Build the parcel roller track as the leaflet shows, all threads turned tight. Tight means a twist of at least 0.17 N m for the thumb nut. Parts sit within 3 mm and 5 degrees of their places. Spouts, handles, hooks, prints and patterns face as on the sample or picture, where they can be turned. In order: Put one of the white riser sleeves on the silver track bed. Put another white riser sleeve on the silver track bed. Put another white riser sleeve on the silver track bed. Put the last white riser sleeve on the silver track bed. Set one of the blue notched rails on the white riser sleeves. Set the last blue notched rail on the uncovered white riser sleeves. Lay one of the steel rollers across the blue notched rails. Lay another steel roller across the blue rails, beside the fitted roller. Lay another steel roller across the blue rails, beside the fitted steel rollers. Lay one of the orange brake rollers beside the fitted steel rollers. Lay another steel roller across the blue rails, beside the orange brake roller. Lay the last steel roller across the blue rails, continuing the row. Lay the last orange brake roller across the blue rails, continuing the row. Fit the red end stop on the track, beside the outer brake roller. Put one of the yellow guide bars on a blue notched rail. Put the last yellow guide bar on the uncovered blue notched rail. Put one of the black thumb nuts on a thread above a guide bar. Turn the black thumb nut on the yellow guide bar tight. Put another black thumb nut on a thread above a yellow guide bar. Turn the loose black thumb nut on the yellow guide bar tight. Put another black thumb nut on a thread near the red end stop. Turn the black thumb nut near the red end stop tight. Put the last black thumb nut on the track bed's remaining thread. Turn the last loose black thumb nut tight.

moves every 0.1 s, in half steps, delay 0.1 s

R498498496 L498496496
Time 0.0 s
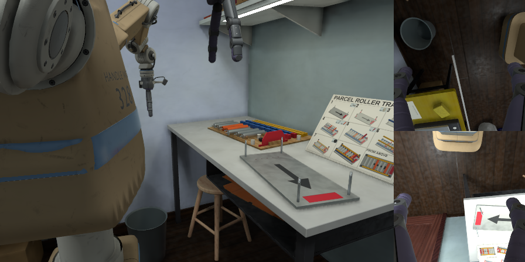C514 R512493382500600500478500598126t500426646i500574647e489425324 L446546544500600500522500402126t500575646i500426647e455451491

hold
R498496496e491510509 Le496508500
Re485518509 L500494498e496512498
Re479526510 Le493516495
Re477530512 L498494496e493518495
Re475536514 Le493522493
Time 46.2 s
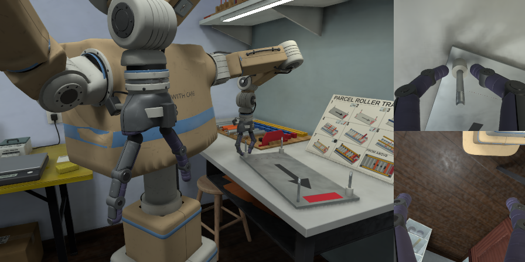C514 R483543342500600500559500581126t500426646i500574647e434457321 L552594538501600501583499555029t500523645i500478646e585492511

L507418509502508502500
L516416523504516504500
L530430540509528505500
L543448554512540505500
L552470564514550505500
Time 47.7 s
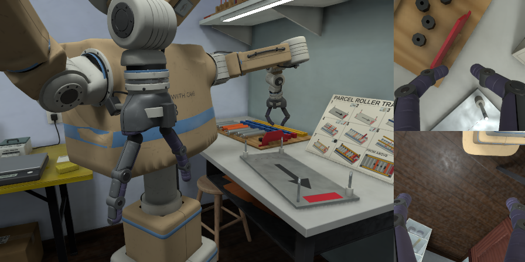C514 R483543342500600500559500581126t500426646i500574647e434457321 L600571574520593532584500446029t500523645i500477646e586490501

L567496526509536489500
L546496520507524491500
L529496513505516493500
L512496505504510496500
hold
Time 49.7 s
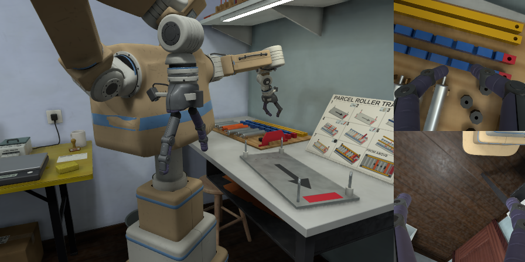C514 R494543384500600500552500585126t500426646i500574647e447457359 L607572633534588534570500429029t500523645i500477646e582493559

B471550517
B471549517
B472547516
B473545516
B475542515
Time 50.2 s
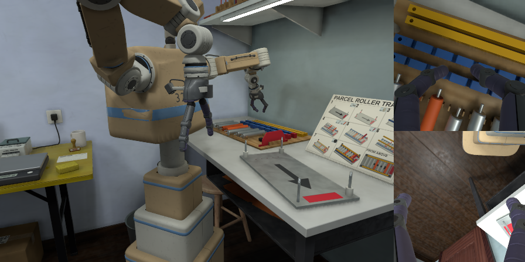C514 R499543417500600500546500589126t500426646i500574647e454457388 L597572673532588536575500434029t500523645i500477646e576493596

B478539514
B481534512
B482530510
B485525508
B489519507
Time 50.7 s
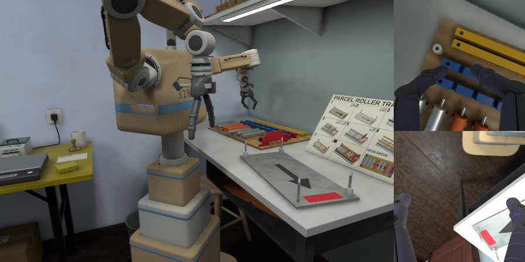C514 R503543441500600500542500591126t500426646i500574647e459457410 L588572701530588537578500437029t500523645i500477646e571493624

B492513505
B496507503
hold
hold
hold
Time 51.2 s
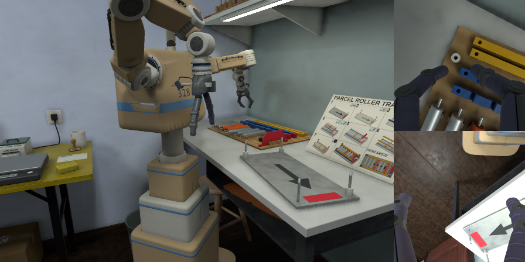C514 R503543449500600500540500591126t500426646i500574647e460457417 L584571710529588538579500439029t500523645i500477646e568493633

hold
hold
hold
hold
L496508498
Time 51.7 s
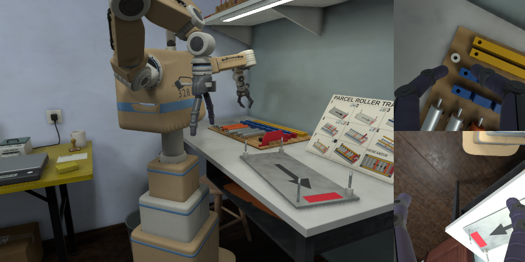C514 R503543449500600500540500592126t500426646i500574647e460457418 L584572710529588538579500439029t500523645i500477646e568493633

L494522501
L490536505
L488544505500498500500
L490538503
L492526501
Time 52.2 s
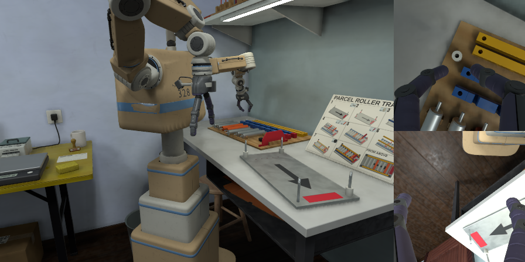C514 R503543449500600500540500591126t500426646i500574647e460457417 L583579711529588538579500439029t500523645i500477646e568498635

L494512501
L496502498
L498498498
hold
hold
